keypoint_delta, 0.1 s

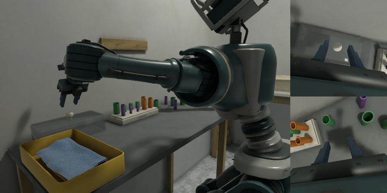R 168 214 1241, -42 89 21, 72 18 67, 47. L -336 187 831, -42 82 39, 68 0 73, 50. Base. Camera 345, 0 20 98, 100 2 0

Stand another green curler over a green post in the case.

R475497494500499509498492513 L500500500 B500500500
